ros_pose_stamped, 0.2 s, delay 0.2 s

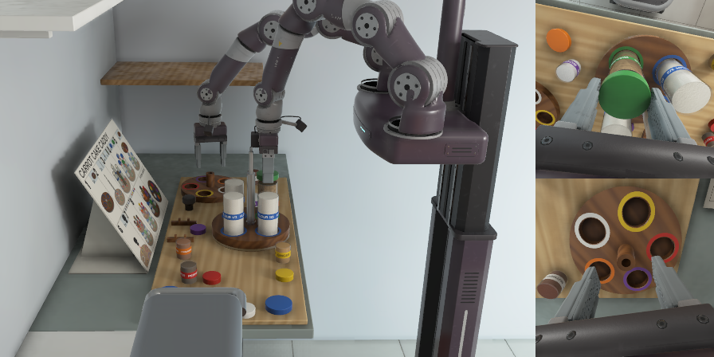R 546 -296 108, 1 0 -100, 98 19 1, 65. L 379 -53 167, 0 0 -100, 1 100 0, 59. Base. Camera 436 1548 798, -3 -93 -37, -100 3 1
right_pose: {position: {x: 0.5461, y: -0.2961, z: 0.1083}, orientation: {x: 0.637, y: 0.771, z: 0.002, w: 0.004}}
right_gripper: {position: 0.0651}
left_pose: {position: {x: 0.3788, y: -0.0529, z: 0.1675}, orientation: {x: 0.007, y: 1.000, z: -0.001, w: 0.001}}
left_gripper: {position: 0.0586}
base: {forward: 0.0000, left: 0.0000, turn_left: 0.000}

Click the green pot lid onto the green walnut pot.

right_pose: {position: {x: 0.5459, y: -0.2964, z: 0.1083}, orientation: {x: 0.637, y: 0.771, z: 0.002, w: 0.003}}
left_pose: {position: {x: 0.3773, y: -0.0526, z: 0.1523}, orientation: {x: 0.007, y: 1.000, z: -0.002, w: 0.002}}
left_gripper: {position: 0.0485}
base: {forward: -0.0001, left: 0.0000, turn_left: 0.000}
